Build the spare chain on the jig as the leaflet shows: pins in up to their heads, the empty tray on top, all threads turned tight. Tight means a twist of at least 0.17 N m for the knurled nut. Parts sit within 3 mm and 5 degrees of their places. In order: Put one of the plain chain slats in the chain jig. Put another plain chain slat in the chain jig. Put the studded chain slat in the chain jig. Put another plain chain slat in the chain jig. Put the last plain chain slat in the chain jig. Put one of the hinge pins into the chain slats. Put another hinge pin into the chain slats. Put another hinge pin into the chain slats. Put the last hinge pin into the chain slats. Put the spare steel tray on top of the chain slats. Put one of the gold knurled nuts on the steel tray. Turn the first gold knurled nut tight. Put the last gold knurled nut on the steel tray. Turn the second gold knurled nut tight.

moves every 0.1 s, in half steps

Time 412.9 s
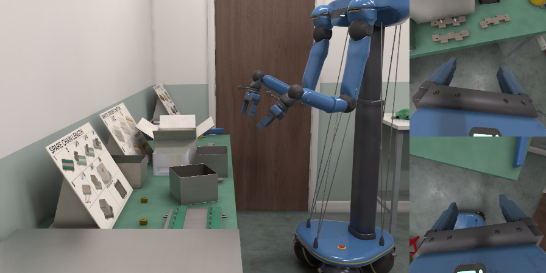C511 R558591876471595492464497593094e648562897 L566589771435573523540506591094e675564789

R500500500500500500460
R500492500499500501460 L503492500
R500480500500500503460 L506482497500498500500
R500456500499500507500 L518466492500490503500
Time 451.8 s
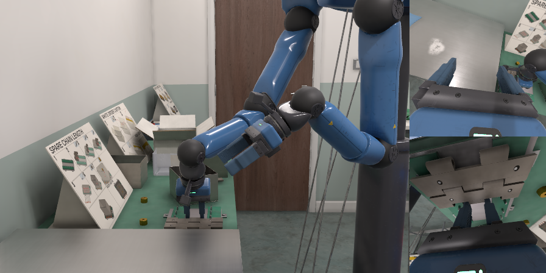C511 R490619553502593537400501503031e541542588 L509561488419557491488500599094e614565534

hold
hold
hold
R501492501
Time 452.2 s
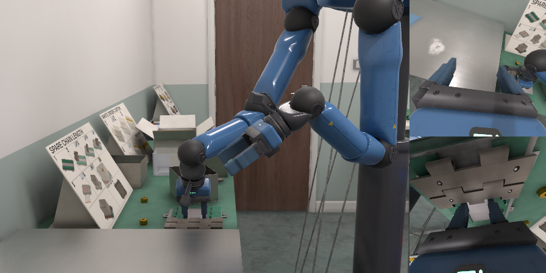C511 R490619553502593536400501503044e541543589 L509561488419557491488500599094e614565534

R500480500
R499460499496500504500
R499440499492498509500
R497424497485494516500
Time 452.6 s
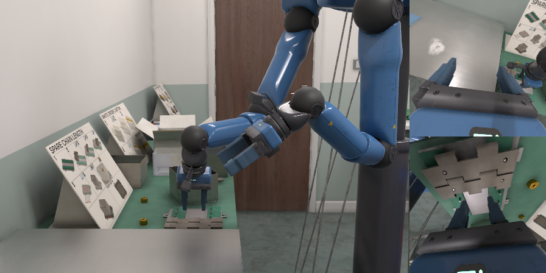C511 R489608553496595531400496501044e545547592 L509561487419558491488500599094e614565534

R496412496480492522500
R496412496478492523500
R496420496480492522500
R497442497485494516500
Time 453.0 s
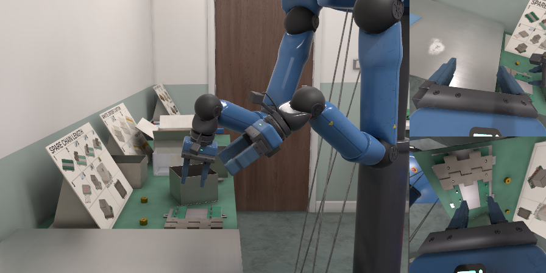C511 R488590552478596515402478497044e552554600 L509561488419557491488500599094e614565534

R497464497490496510500
R497482497
hold
R500500500500500500500
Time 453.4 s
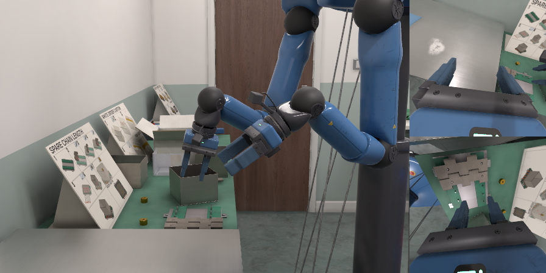C511 R488587551475596512403475497044e553555601 L509561488419557491488500599094e614565534

hold
hold
B499496491
B498487475
B497478459
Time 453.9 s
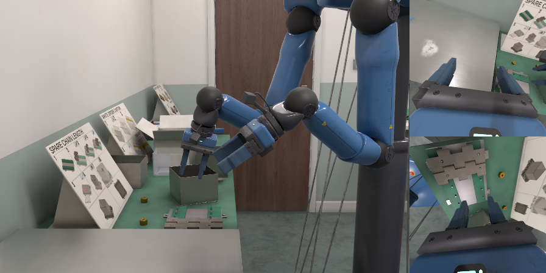C511 R486587560475596514403475501044e554555606 L504561495418557495494499600094e612565536

B495472447
B494470442
B495471445
B496476454
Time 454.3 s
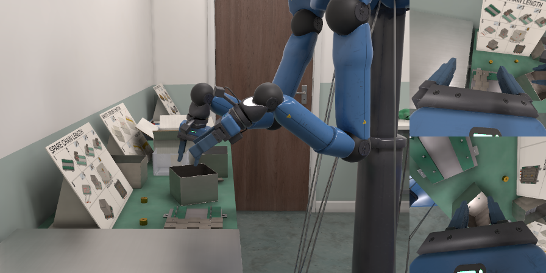C511 R483587598478596516405475518044e558555629 L490560531419558508510500599094e604565550

B497484469
B499494487
hold
hold
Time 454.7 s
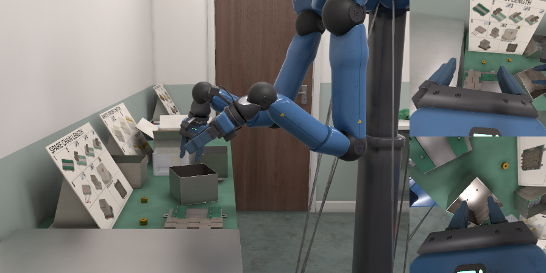C511 R484587604479596518406475522044e560555636 L488561537419557512514500599094e601565555

hold
hold
hold
hold
